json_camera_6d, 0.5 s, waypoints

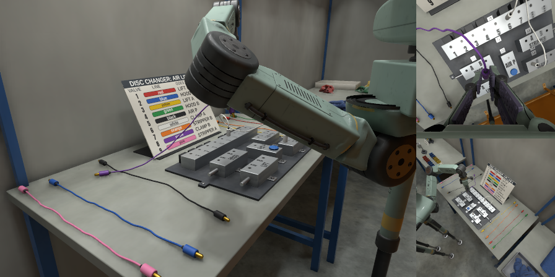R 69 -109 817, 8 91 41, 88 -26 40, 15. Base. Camera 362, -2 -95 -31
{"arm": {"position": [0.069, -0.109, 0.817], "rotation": [-0.472, -0.326, 0.819, 0.878, -0.257, 0.404], "gripper": 0.015}, "base": [0.000, 0.000, 0.000]}

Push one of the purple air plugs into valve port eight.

{"arm": {"position": [0.103, -0.162, 1.014], "rotation": [-0.303, -0.738, 0.602, 0.942, -0.134, 0.309], "gripper": 0.000}, "base": [0.000, 0.000, 0.000]}
